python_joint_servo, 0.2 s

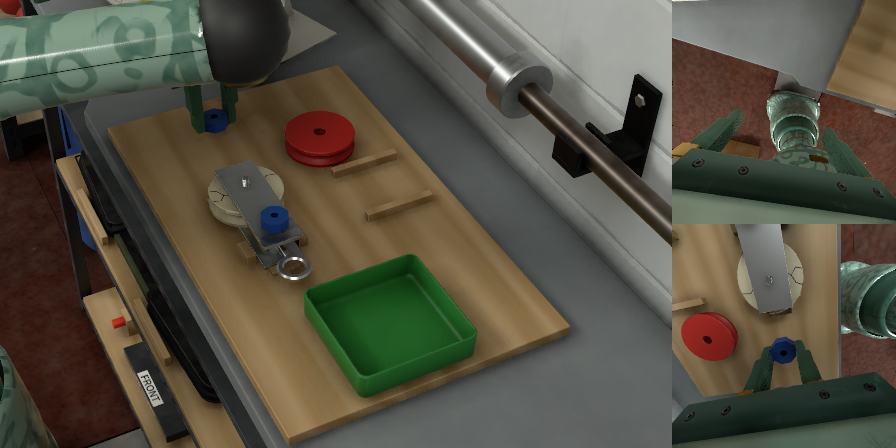R joints 110 30 -111 111 -113 85 -34, 448 -109 93, 3 1 -100, -100 2 -3, 31. L joints 119 43 -95 140 138 -103 127, 316 146 201, 0 0 -100, 0 -100 0, 110. Torso joints 288. Camera 14 -1127 909, 38 64 -67, 86 -50 2
right.servo_j([1.920, 0.526, -1.934, 1.944, -1.975, 1.486, -0.587])
right.gripper.move(0.031)
left.servo_j([2.081, 0.756, -1.650, 2.441, 2.412, -1.791, 2.222])
left.gripper.move(0.110)
torso.move(0.288)

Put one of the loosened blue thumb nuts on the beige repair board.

right.servo_j([1.849, 0.498, -1.904, 1.921, -2.036, 1.488, -0.247])
right.gripper.move(0.000)
